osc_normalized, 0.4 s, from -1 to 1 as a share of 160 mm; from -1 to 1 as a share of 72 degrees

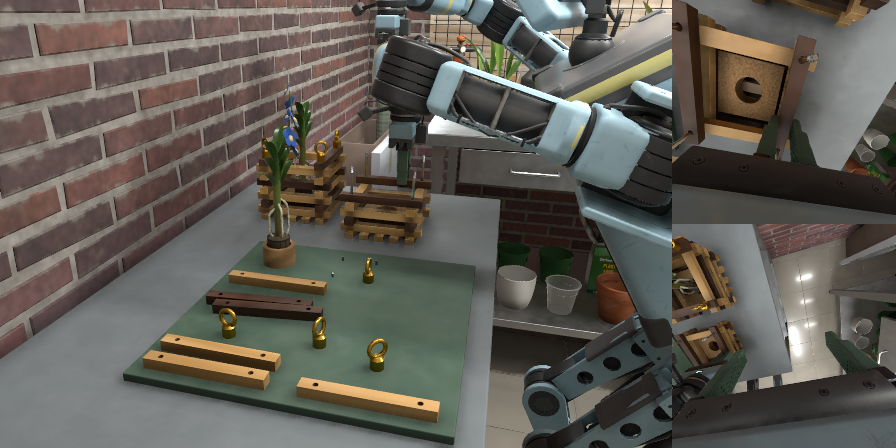R 534 -284 287, 0 0 -100, 0 -100 0, 110. L 450 -64 93, 0 0 -100, 1 -100 0, 17. Base. Camera 253 1066 433, 27 -89 -36, -96 -29 0

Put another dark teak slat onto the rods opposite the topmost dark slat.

[0.000, 0.000, 0.000, 0.000, 0.000, 0.000, -1.00, 0.000, 0.000, -0.028, 0.000, 0.000, 0.000, 1.00, 0.000, 0.000, 0.000]
